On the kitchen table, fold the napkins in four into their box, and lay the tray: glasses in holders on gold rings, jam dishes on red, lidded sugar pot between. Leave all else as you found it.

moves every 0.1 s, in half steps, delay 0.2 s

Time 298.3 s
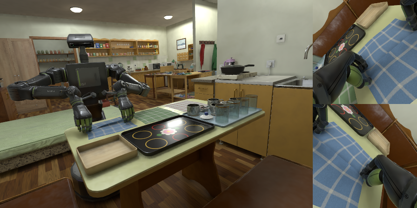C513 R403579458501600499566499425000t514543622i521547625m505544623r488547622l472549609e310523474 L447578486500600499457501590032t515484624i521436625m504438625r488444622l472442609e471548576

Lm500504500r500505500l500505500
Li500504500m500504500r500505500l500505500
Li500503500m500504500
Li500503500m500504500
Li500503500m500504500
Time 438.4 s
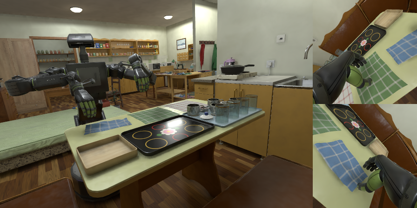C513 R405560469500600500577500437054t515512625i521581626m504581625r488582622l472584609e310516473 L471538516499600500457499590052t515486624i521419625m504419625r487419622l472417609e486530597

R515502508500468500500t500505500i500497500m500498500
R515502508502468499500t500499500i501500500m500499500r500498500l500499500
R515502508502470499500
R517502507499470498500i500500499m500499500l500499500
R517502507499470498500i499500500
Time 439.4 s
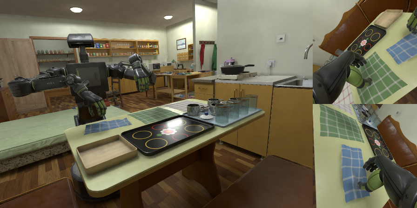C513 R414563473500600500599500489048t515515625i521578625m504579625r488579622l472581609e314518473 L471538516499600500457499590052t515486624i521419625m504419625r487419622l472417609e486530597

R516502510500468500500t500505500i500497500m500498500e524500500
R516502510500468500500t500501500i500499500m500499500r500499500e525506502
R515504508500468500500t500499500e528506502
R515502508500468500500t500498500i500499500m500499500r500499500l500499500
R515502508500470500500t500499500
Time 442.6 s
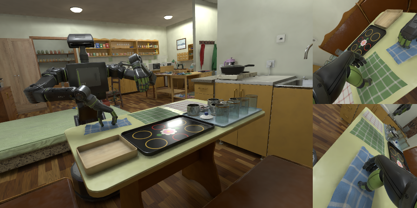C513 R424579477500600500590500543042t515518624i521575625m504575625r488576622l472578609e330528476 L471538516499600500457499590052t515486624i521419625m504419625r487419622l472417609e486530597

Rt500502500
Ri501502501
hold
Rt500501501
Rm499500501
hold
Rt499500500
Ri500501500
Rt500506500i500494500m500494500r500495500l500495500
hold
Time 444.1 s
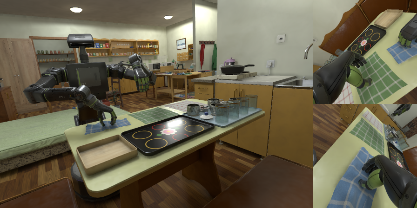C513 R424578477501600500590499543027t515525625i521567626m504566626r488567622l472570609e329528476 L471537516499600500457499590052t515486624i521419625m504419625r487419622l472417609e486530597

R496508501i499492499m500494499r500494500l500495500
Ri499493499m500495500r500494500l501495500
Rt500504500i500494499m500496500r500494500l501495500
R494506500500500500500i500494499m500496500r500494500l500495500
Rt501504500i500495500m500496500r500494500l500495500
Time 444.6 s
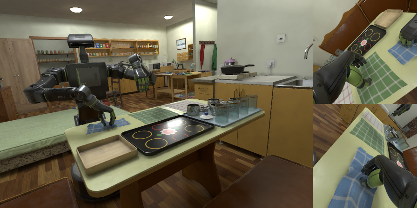C513 R424578477501600500590499543014t514530624i521560626m504558625r488559622l472563609e329528476 L471538516499600500457499590052t515486624i521419625m504419625r487419622l472417609e486530597

R496508501t501505500i500495500m500496500r500494500l500495500
Ri500494500m500496500r500494499l500495500
Rt500506500i500493499m500496500r500495499l500495500
Rt500502499i500499499m500495500l500495500
R494508500t500502499m500495500l500495500
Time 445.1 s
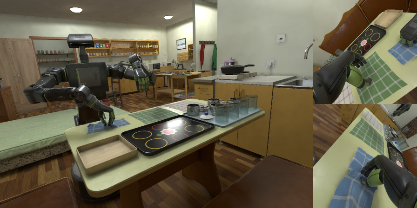C513 R424578477501600500590499543006t515533625i521555626m504553625r488549622l472555609e329528476 L471537516499600500457499590052t515486624i521419625m504419625r487419622l472417609e486530597

Rt501507499i499495499m500499499
Rt501514497i499491498m500498498
Rt502520494i499488496m501497497
Rt502522492i499487495m501494497
hold
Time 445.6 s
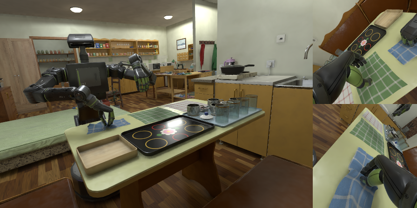C513 R424578477501600500590499543003t514535625i521554627m504552626r488547621l472549609e329528476 L471537516499600500457499590052t515486624i521419625m504419625r487419622l472417609e486530597

Rt503520493
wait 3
R496504501
R496500501
R497492500
R497484500
R497476500
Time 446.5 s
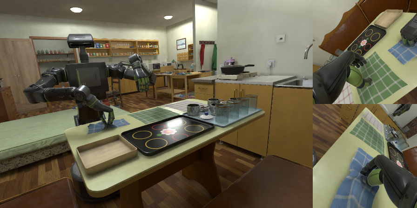C513 R423578477501600500590499543000t513537625i522552626m504552626r488547621l472549609e329528476 L471538516499600500457499590052t515486624i521419625m504419625r487419622l472417609e486530597

R497468500
R498464501
R498464501
R497470500
R497478500
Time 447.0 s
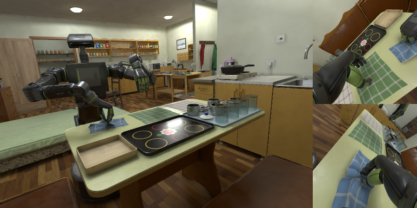C513 R423572476501600500590499543000t514538624i522551626m504552626r488547621l472549609e329525475 L471537516499600500457499590052t515486624i521419625m504419625r487419622l472417609e486530597

R498488501
R498494501
hold
hold
hold
R497494500
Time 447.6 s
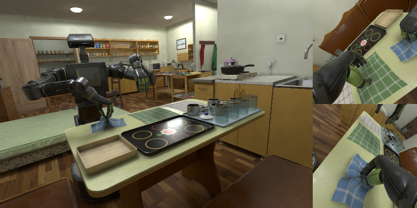C513 R423568476500600500590499543000t514538624i522551626m504552626r488547621l472549609e329523475 L471538516499600500457499590052t515486624i521419625m504419625r487419622l472417609e486530597

R497488500
R497480500500502500500
R498474501500504500500
R497466500500504500500
R497460500500506500500
R497458500500506500500e499474496
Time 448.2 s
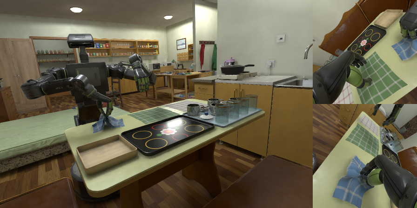C513 R423563476500600500591500541000t514538624i522551626m504552626r488547621l472549609e329522474 L471538516499600500457499590052t515486624i521419625m504419625r487419622l472417609e486530597

R499456498500506500500e502472496
R499460498500508500500e497476497
R496466498500510500500
R495470497500514497500
R493476495499518496500
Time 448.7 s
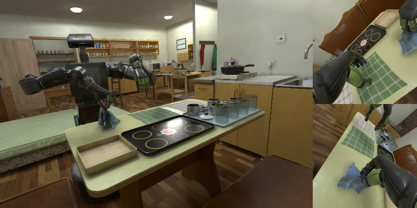C513 R423553476500600500594500535000t514538624i522551626m504552626r488547621l472549609e328516473 L471538516499600500457499590052t515486624i521419625m504419625r487419622l472417609e486530597

R492482494499522496500
R493486492499524496500
R492488491500526494500
R491490492500526494500
R491490492499526496500
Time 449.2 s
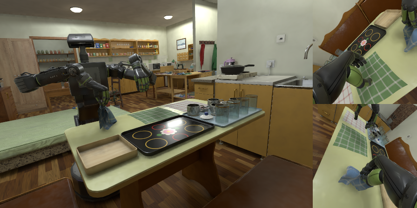C513 R422548474503600499598497517000t514538624i522551626m504552626r488547621l472549609e324513472 L471538516499600500457499590052t515486624i521419625m504419625r487419622l472417609e486530597

R493488492499526496500
R493488492499526496500
R492488494499526496500
R492488494499526496500e486490499
R491488492500526494500e489488499
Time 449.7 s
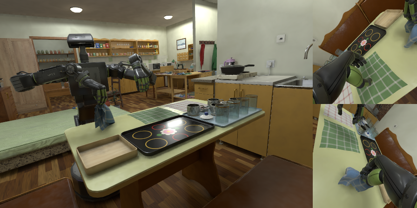C513 R421546472507600498599493493000t514538624i522551626m504552626r488547621l472549609e319511472 L471538516499600500457499590052t515486624i521419625m504419625r487419622l472417609e486530597

R492488491500528494500e492490499
R491490492499528496500
R492490494499526496500
R493488492499526496500
R493488492500524497500
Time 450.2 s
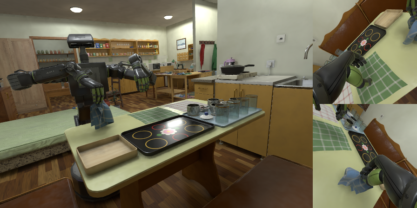C513 R419544469511599495594489468000t514538624i522551626m504552626r488547621l472549609e316509472 L471538516499600500457499590052t515486624i521419625m504419625r487419622l472417609e486530597

R493490495500518497500
R496494498500512497500
R496496498499508498500
hold
R498496501500502500500
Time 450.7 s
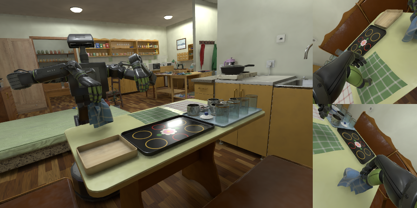C513 R418542468512599493587486452000t514539624i522551626m504552626r488547621l472549609e316508472 L471537516499600500457499590052t515486624i521419625m504419625r487419622l472417609e486530597

R498498501
hold
hold
hold
hold
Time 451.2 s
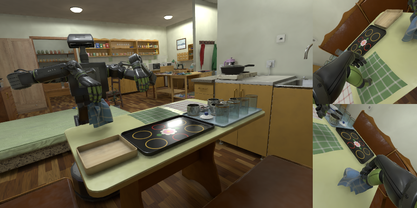C513 R418542468512599493586486451000t514539624i522551626m504552626r488547621l472549609e316508472 L471538516499600500457499590052t515486624i521419625m504419625r487419622l472417609e486530597

hold
hold
hold
hold
hold
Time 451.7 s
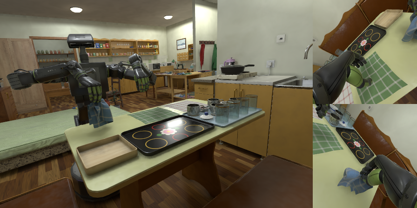C513 R418542468512599493586486451000t514539624i522551626m504552626r488547621l472549609e316508472 L471538516499600500457499590052t515486624i521419625m504419625r487419622l472417609e486530597

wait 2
B500502500
B502509500
B504521500
L505500503500500500500 B507534500
B509545500
B510552500
B511557500
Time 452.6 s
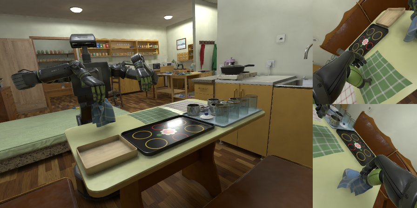C513 R428542471513599493586486451000t514539624i522551626m504552626r488547621l472549609e329508476 L481537519500600501457499590052t515486624i521419625m504419625r487419622l472417609e499530602

B511558500
B511555500
L496498501 B510549500
B508541500
B505530500
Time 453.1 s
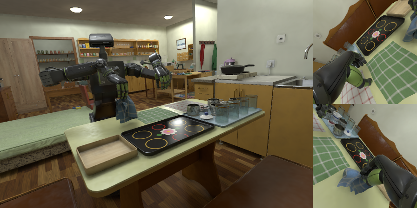C513 R458542481512599493586486451000t514539624i522551626m504552626r488547621l472549609e357508486 L511538529499600500457499590052t515486624i521419625m504419625r487419622l472417609e527530611

B503517500
B504507500
B511506500
B523512500
B535521500
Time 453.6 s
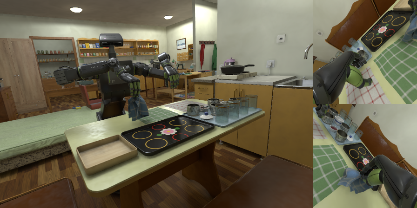C513 R468541484512599493586486451000t514539624i522551626m504552626r488547621l472549609e366508488 L521537533500600500457500590052t515486624i521419625m504419625r487419622l472417609e537530612

B545527500
B550531499
B551531500
B549529500
B543525500
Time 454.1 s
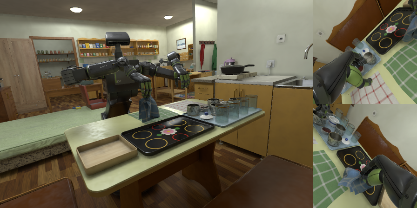C513 R488542473512599493586486451000t514539624i522551626m504552626r488547621l472549609e385508478 L541538522499600501457499590052t515486624i521419625m504419625r487419622l472417609e555530603

B534520499
B522513500
hold
hold
hold
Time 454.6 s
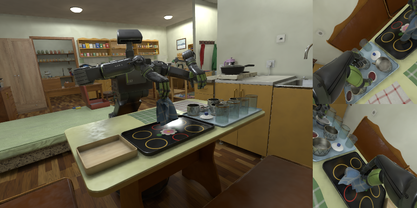C513 R509542461512599493586486451000t514539624i522551626m504552626r488547621l472549609e406508465 L562538509499600501457499590052t515486624i521419625m504419625r487419622l472417609e577530591

hold
hold
hold
hold
hold
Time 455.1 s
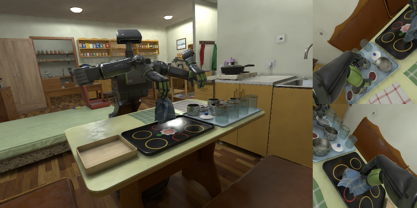C513 R508542462512599493586486451000t514539624i522551626m504552626r488547621l472549609e406508466 L561537510500600501457499590052t515486624i521419625m504419625r487419622l472417609e576530591

hold
hold
hold
hold
hold
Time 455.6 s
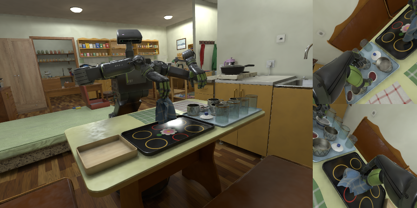C513 R508542462512599493586486451000t514539624i522551626m504552626r488547621l472549609e406508466 L561538510500600501457499590052t515486624i521419625m504419625r487419622l472417609e576530591

hold
hold
hold
hold
hold
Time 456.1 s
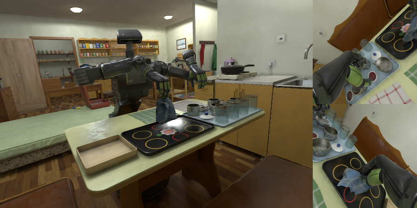C513 R508542461512599493586486451000t514539624i522551626m504552626r488547621l472549609e406508466 L561538510500600501457499590052t515486624i521419625m504419625r487419622l472417609e576530591

R495498497
R491498489
R486496478499504498500
R481496469
R474494459499506498500
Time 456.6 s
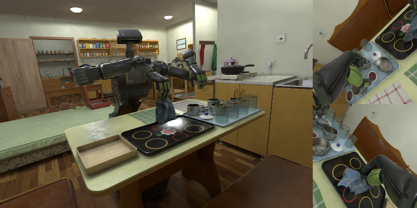C513 R508542460512599493586486451000t514539624i522551626m504552626r488547621l472549609e405508466 L561538510500600501457499590052t515486624i521419625m504419625r487419622l472417609e576530591

R468494448499506498500
R464494441497508497500
R462494435497508497500
R460494434497508497500
R460494434497508497500
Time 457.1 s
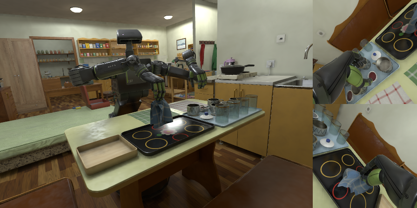C513 R501541448513599491583484447000t514539624i522551626m504552626r488547621l472549609e399509466 L561538510500600501457499590052t515486624i521419625m504419625r487419622l472417609e576530591

R460494436499508498500e479494503
R462492435499508498500
R460492434497510497500
R460494434497510497500
R459494432497508497500
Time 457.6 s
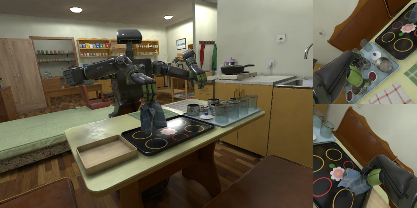C513 R491540430514598489579482441000t514539624i522551626m504552626r488547621l472549609e392508467 L561538510500600501457499590052t515486624i521419625m504419625r487419622l472417609e576530591

R462494435497508497500
R460494434497508497500
R462492435497508497500
R460492434496510498500e500492500
R462492435496510498500
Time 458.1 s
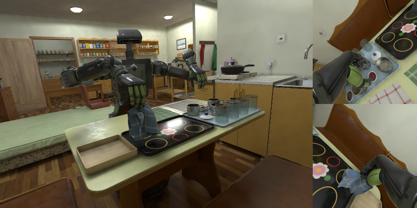C513 R481538411516598486573478435000t514539624i522551626m504552626r488547621l472549609e389509468 L561538510500600501457499590052t515486624i521419625m504419625r487419622l472417609e576530591

R462494435497508497500
R466496437497508497500
R470498439497510497500
R475498445495510497500
R479500449495508497500
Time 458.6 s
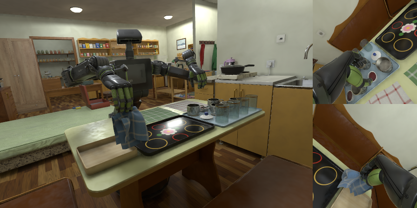C513 R471537393517597482567475430000t514539624i522551626m504552626r488547621l472549609e390509467 L561538510500600501457499590052t515486624i521419625m504419625r487419622l472417609e576530591

R482500452495508497500
R484502455495510497500
R487504455495510497500
R490504458495510497500
R491502463495508497500
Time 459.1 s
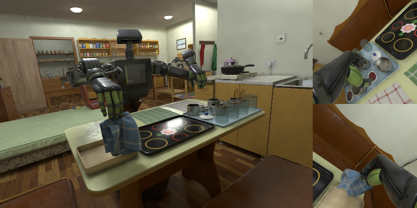C513 R466538378518596477560471426000t514539624i522551626m504552626r488547621l472549609e397509466 L561538510500600501457499590052t515486624i521419625m504419625r487419622l472417609e576530591

R492500470496506495500
R493500477497506497500
R495500486
R496498493
R499498498498502501500
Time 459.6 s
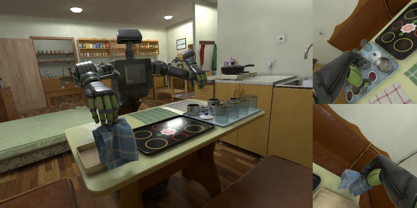C513 R464539368520594473554466423000t514539624i522551626m504552626r488547621l472549609e407509466 L561538510500600501457499590052t515486624i521419625m504419625r487419622l472417609e576530591

hold
hold
R497498503
hold
hold
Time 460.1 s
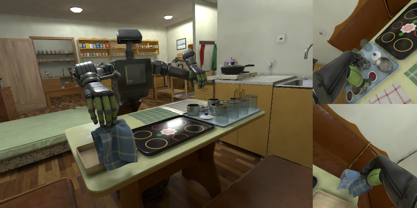C513 R464539366519594472553466422000t514539624i522551626m504552626r488547621l472549609e409509466 L561538510500600501457499590052t515486624i521419625m504419625r487419622l472417609e576530591

hold
R498496504
hold
hold
R500498503
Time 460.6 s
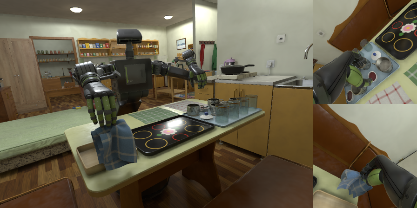C513 R464539366519594472553466422000t514539624i522551626m504552626r488547621l472549609e408509466 L561538510500600501457499590052t515486624i521419625m504419625r487419622l472417609e576530591

hold
hold
R500502503499500498500
R501510502
R502518499497500497500
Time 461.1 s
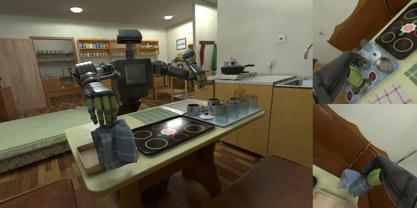C513 R464539366519594471553466422000t514539624i522551626m504552626r488547621l472549609e408509466 L561538510500600501457499590052t515486624i521419625m504419625r487419622l472417609e576530591

R504524499
R503530497497500497500
R504530499496498495500
R501532502495500497500
R497532505496500498500
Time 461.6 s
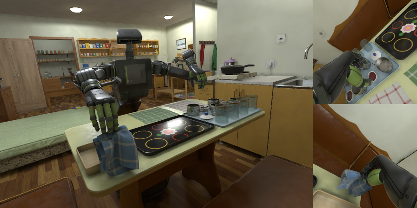C513 R465545365521593470552463423000t514539624i522551626m504552626r488547621l472549609e409513466 L561538510500600501457499590052t515486624i521419625m504419625r487419622l472417609e576530591

R494526511496500498500
R489522518496500495500
R483518523497500497500e446512505
R481512527497500497500
R481510530
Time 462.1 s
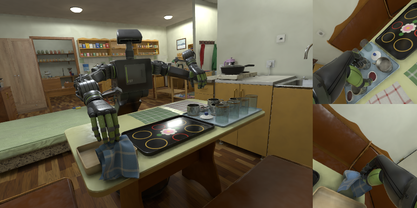C513 R464554367524591466551459425000t514539624i522551626m504552626r488547621l472549609e400519467 L561538510500600501457499590052t515486624i521419625m504419625r487419622l472417609e576530591

R480512531499500498500
R481508530497500500500
R480510531
R481510530499500498500
R481512530
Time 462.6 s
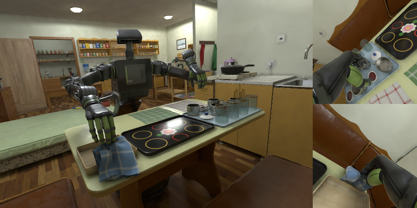C513 R459557374525590465551457425000t514539624i522551626m504552626r488547621l472549609e389521469 L561538510500600501457499590052t515486624i521419625m504419625r487419622l472417609e576530591

R481512530
R481514530
R483514529
R483514529
R481514527
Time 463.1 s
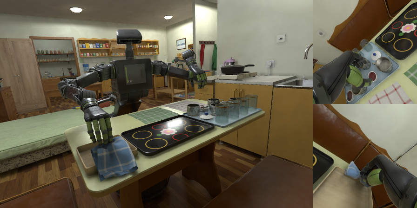C513 R454562382525590464551456426000t514539624i522551626m504552626r488547621l472549609e377524473 L561537510500600501457499590052t515486624i521419625m504419625r487419622l472417609e576530591

R481514527
R483514529
R483514526
R483514526
R484512524
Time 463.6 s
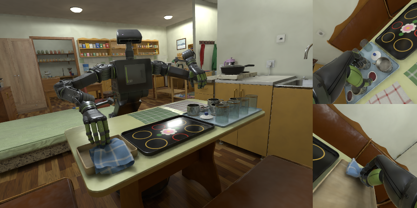C513 R449566389525590464551456426000t514539624i522551626m504552626r488547621l472549609e370525476 L561538510500600501457499590052t515486624i521419625m504419625r487419622l472417609e576530591

R486512526501500502500
R486512523
R486510523501500502500
R486510523501500502500
R487510525
